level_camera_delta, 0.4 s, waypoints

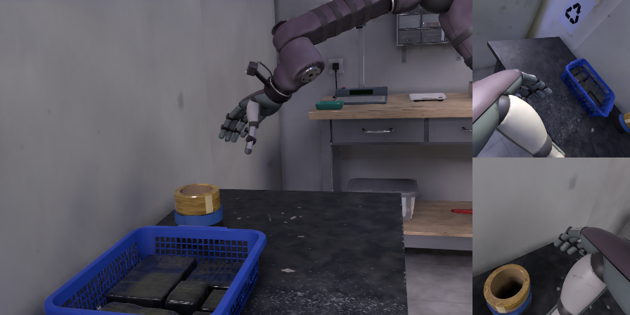R -18 239 1176, -47 87 -12, -34 -5 94, 114, tips 15 -37 129, 21 122 133, 4 122 132, -13 123 129, -29 123 110. L 340 192 636, -44 43 79, 73 -33 59, 114, tips 15 24 137, 21 -109 141, 4 -109 141, -13 -110 136, -28 -111 118. Camera 452, -1 22 97, 100 6 0

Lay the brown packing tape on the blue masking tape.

done
